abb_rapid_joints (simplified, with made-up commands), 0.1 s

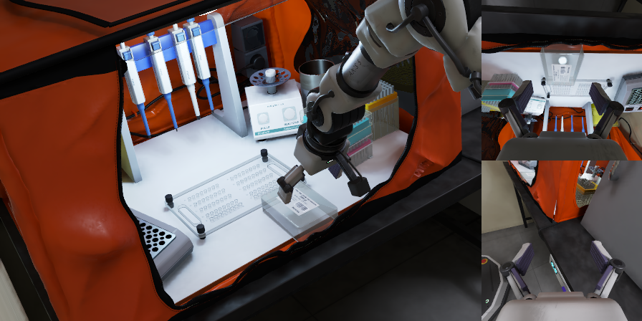R joints 147 49 116 63 -33 20, 552 -283 99, 52 77 -36, 85 -48 21, 96. L joints 146 2 105 -2 -15 1, 630 256 97, 44 0 -90, 0 100 0, 96. Torso joints 483. Camera -154 754 758, 76 -37 -54, -51 -85 -15
T_ROB_R: MoveAbsJ [146.8,49.3,116.4,62.8,-33.3,20.1], v10, fine, tool0;
T_ROB_R: g_MoveTo 96.0;
T_ROB_L: MoveAbsJ [146.4,1.6,105.3,-2.4,-14.9,1.0], v10, fine, tool0;
T_ROB_L: g_MoveTo 96.0;
Set_torso [482.5];

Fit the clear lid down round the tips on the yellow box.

T_ROB_L: MoveAbsJ [142.4,1.1,104.3,-4.5,-11.6,3.2], v200, fine, tool0;
